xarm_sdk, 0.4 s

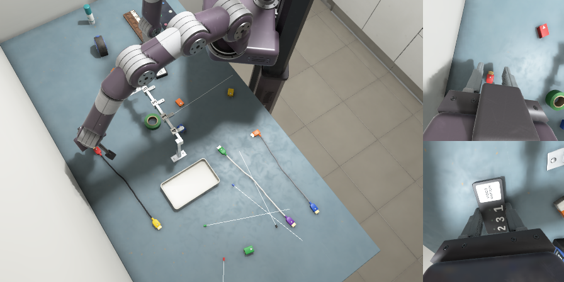R 330 81 18, -1 -1 -100, 86 51 -1, 50. L 513 455 59, 30 -30 -91, -70 -71 0, 44. Base. Camera 108 954 1292, -2 -40 -92, -100 -7 5
right.set_servo_cartesian([330.4, 81.4, 18.0, -179.5, 0.2, 120.9])
right.set_gripper_position(448)
left.set_servo_cartesian([513.3, 455.4, 59.4, 179.7, -25.0, -44.5])
left.set_gripper_position(398)
base.move(0.0, 0.0, 0.0)

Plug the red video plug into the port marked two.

right.set_servo_cartesian([329.9, 76.2, 17.4, -179.4, 0.1, 117.9])
right.set_gripper_position(611)
left.set_servo_cartesian([513.4, 455.5, 59.2, 179.7, -25.0, -44.5])
